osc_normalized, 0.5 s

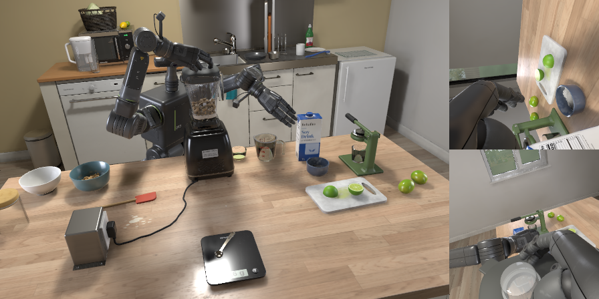R 406 -206 1341, -16 74 -65, 97 24 3, 66, tips 13 6 125, 24 87 126, 7 87 126, -10 40 66, -21 39 59. L 657 -3 1103, 54 51 -67, -69 73 0, 96, tips 16 12 123, 21 -104 125, 4 -106 126, -13 -107 122, -27 -102 104. Camera 1213 -1175 1628, -53 72 -45, 82 57 -5

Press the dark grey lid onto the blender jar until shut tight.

[-0.003, -0.002, 0.060, 0.000, 0.000, 0.000, 0.39, 0.027, 0.279, -0.069, -0.012, -0.159, -0.020, 0.013, -0.146, -0.033, 0.001, -0.001, -0.034, 0.007, 0.002, -0.027, 0.000, -0.004, 0.000, 0.000, 0.000, 0.000, -1.00, 0.000, 0.000, 0.000, 0.000, 0.000, 0.000, 0.000, 0.000, 0.000, 0.000, 0.000, 0.000, 0.000, 0.000, 0.000]
